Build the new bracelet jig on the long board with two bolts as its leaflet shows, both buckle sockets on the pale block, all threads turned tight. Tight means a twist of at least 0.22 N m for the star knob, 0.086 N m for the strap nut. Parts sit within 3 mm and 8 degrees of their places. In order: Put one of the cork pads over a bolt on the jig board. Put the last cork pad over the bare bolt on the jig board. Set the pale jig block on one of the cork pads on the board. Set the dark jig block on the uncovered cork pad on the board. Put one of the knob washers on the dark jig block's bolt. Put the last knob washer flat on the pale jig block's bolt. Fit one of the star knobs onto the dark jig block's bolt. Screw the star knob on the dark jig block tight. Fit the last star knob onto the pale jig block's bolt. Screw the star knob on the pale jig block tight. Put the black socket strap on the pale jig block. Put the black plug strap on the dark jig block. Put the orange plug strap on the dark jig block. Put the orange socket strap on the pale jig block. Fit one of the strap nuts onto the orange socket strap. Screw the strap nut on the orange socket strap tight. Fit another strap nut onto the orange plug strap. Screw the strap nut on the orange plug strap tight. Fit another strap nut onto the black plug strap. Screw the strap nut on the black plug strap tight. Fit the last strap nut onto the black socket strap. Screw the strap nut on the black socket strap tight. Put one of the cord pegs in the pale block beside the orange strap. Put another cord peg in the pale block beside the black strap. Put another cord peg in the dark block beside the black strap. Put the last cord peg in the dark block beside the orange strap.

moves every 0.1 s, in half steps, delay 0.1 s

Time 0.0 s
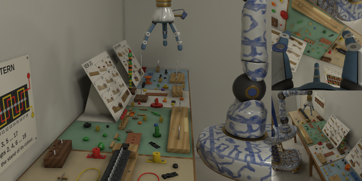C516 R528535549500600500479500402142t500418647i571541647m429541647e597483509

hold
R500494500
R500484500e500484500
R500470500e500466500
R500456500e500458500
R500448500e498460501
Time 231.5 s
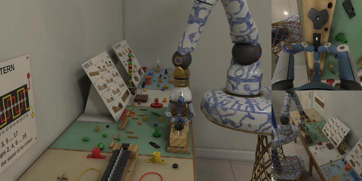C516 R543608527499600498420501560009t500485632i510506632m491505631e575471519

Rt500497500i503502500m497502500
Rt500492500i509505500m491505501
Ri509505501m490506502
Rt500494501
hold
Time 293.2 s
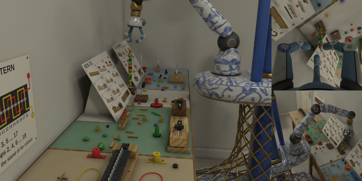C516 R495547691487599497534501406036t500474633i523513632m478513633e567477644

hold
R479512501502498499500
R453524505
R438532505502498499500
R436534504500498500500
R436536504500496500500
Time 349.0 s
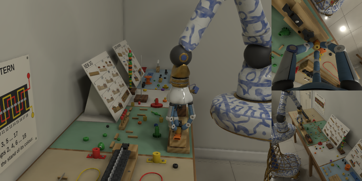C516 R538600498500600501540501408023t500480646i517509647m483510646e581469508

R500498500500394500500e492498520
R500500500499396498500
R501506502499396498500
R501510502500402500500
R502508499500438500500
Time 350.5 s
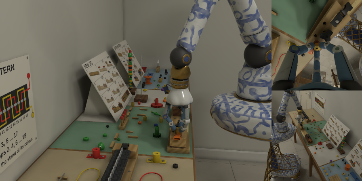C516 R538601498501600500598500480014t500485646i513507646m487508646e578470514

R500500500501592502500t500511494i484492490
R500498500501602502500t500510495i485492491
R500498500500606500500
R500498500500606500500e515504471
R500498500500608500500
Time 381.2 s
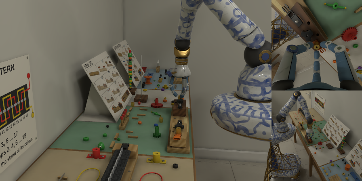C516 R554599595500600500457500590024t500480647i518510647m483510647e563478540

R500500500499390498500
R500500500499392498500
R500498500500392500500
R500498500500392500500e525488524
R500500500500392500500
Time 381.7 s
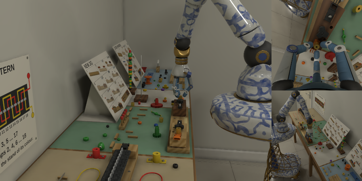C516 R554599595500600500400500507024t500480647i518510647m483510647e571473547

R498500501500392500500
R500500500499392498500
R500500500500394500500e518494520
R502504499498392501500
R502510499500400500500
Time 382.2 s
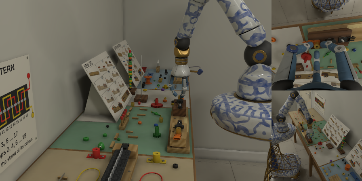C516 R554600595500600500444500417024t500480647i518510647m483510647e577471554

R498506501500440500500
R499502498500478500500
hold
hold
R501500502500504500500t500503500i497498500m503498500
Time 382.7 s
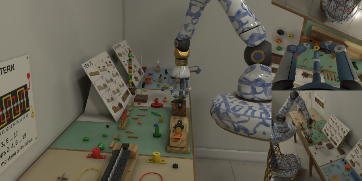C516 R554601595500600500469500405024t500480647i518510647m483510647e579471556

R500500500500506500500t500505500i495497500m505497500
R500498500500514500500t500505500i495497500
R500498500500528500500t500503499i495498498m504498498
R500500500500550500500t500507497i491495495m509495495
R500500500500572500500t500511495i486492492m514492492
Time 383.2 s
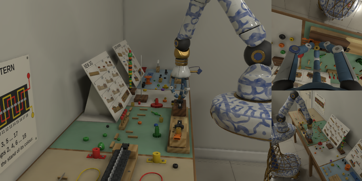C516 R554601595500600500448500415014t500485646i513507647m487507646e577471555

R500500500500592500500i486493492e478508477
R500500500500602500500t500511494i485492491m513492492
R500498500500608500500t500510495i486493492
R500498500500610500500i487493493m512493493
R500500500500610500500i487493492m512492493e471512472
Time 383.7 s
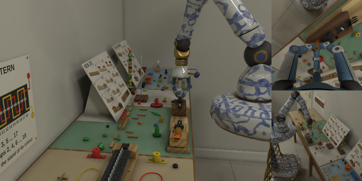C516 R554601595500600500400500495012t500486646i513507646m488507646e571474549

R500498500500610500500
R500498500500608500500
R500500500500608500500e471518472
R500500500500608500500m513492492
R500498500500608500500
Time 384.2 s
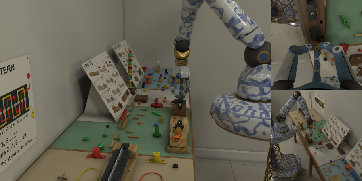C516 R554601595500600500446500584012t500486646i512507646m488507646e563478541

R500498500500608500500e470522470
R500500500500608500500t500511494i486492492m514492492
R500500500502610499500
R500498500502610499500e472528469
R500498500501608502500
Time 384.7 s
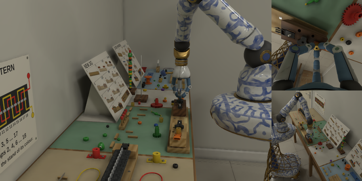C516 R554601595500600500546500589012t500486646i512507646m488507646e555485533

R500500500501608502500m515492491e475532474
R500500500500608500500t500511494
R500498500500608500500
R501500502500610500500i486491491
R501500502500608500500e476536478
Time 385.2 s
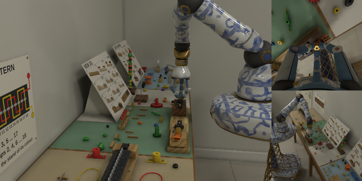C516 R554601595500600500600500504012t500486646i512507646m488507646e549493527

R500498500502608499500
R500498500500602500500
R501498502500562500500
hold
hold
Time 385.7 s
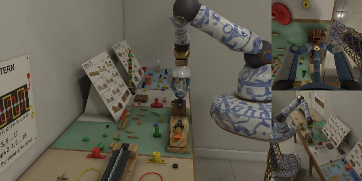C516 R554601595500600500579500439012t500486646i512507646m488507646e545500524

hold
R500498500500498500500t500506497i493496496m507495496
R501496502500494500500t500499500i500500501m501500500
R501492502500482500500i501500500m499500500
R500488500500468500500t500498500i501500500m499501500e506490499
R500492500500448500500t500498500i502501499m499501499e508486503
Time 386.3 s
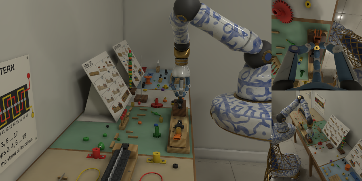C516 R554599595500600500587500450015t500485646i514507646m486508646e546498524

R500498500500426500500e511478510
R500500500500408500500t500498500i503502500m497502500
R502500499500398500500t500498501
R502500499500392500500t500498501
R500500500500392500500i501501501e522472518
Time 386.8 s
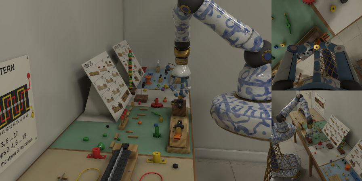C516 R554599595500600500594500535022t500481646i517509646m484510646e551490529

R500498500500390500500t500499500
R500498500499392498500
R500498500500392500500m499500500
R498500501500394500500e525472526
R500500500500394500500
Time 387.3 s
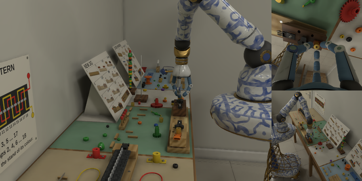C516 R554599595500600500516500599024t500480647i517510647m483510646e558482535

R500498500500392500500
R500498500500392500500e527480525
R500500500499392498500
R500500500499390498500
R500498500500392500500
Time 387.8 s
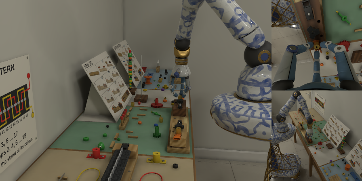C516 R554599595500600500422500563024t500480646i517510647m483510646e566476543

R500498500500394500500
R500500500500394500500e522490523
R500500500498390501500
R500500500500390500500
R500498500500392500500
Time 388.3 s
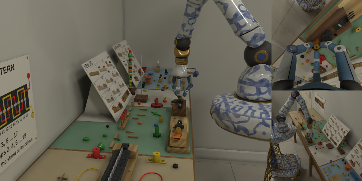C516 R554599595500600500406500465024t500480646i517510647m483510646e574472550

R499500498500392500500
R500506500500392500500
R500510500500400500500e510502522
R500506500500440500500
R499502498500478500500
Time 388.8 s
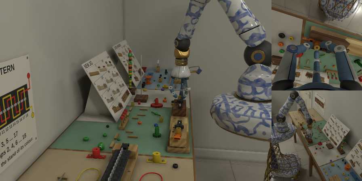C516 R554601595500600500469500405024t500480646i517510647m483510646e578471556

hold
hold
R501500502500504500500t500503500i497498500m502499500
R501498502500506500500t500505500i495497500m504498500
R500498500500514500500
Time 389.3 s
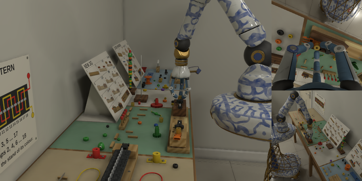C516 R554601596500600500468500405020t500483647i515509647m484509646e578471556

R499500498500528500500t500503500m504498500
R500500500500550500500t500502499i495497498m502499499
R500500500500572500500t500506497i491495495m506497497
R500500500500592500500t500507496i489495494m508495495
R500500500500604500500t500508496i488495493m508495495
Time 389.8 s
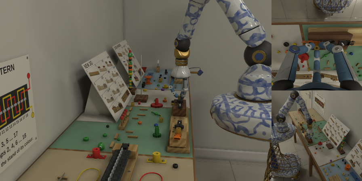C516 R554601595500600500422500437013t500485646i513506647m488508645e575472553

R500500500500608500500t500509495i487494492m510494494e471510472
R500500500500608500500t500510495i485493491m511493493
R500498500500610500500t500511494m512492492
R500498500500610500500
R500498500500608500500m512493493
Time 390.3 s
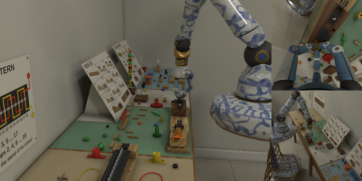C516 R554601595500600500407500536012t500486645i512507646m488507645e568475546

R500498500500608500500e470518470
R500498500500608500500
R500498500500608500500
R501498502500608500500
R500498500500608500500e469526468
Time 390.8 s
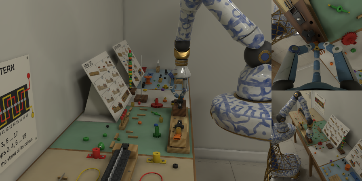C516 R554601595500600500485500599012t500486645i512507646m488507645e560480538

R500500500500608500500
R500500500500608500500
R501498502502608499500
R500498500502608499500e473532471
R500498500500610500500
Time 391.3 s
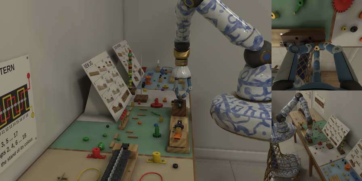C516 R554601595500600500578500562012t500486645i512507646m487507645e552489530

R501500502500608500500
R500500500500608500500e478534477
R502498499500608500500
R502498499500608500500
R500498500502602499500e482530482
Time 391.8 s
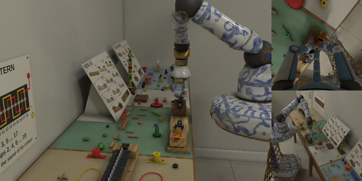C516 R554601595500600500593500463012t500486645i512507646m487507645e546497525

R500498500502562499500
R500498500500520500500
Rt500508496i488494493m510493494
Rt500506497i490495495m508494495
hold
Rm508495496
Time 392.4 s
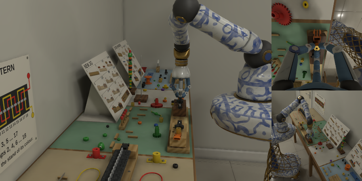C516 R554601595500600500579500439013t500486645i512507646m487507645e545500524

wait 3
R501496502t500503499i495497498m504497498
R501494502500496500500t500499500i500499500m501500500
R500492500500484500500i501500500m499500500
R500490500500470500500t500498500i502501500m499501500
R500492500500448500500t500498500e511484504
R502498499500426500500i503502500m499501500e511482508
